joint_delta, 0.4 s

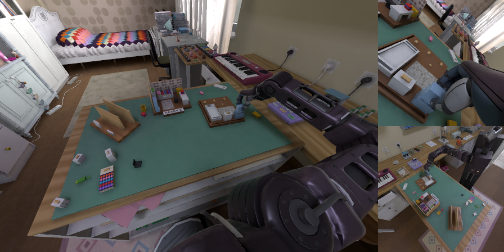R joints 105 113 -96 109 71 -62 23, 337 -557 89, 6 -4 -100, 91 -41 7, 12, tips 12 25 104, 20 50 105, 5 50 105, -8 36 48, -18 35 43. Torso joints 530. Base. Head -38 46. Camera 112 -73 464, 55 -41 -73, -62 -79 -2

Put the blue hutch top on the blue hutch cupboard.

R497504486501497517506488t505536480i497480491m499481489r500499500l500500500 B500500500
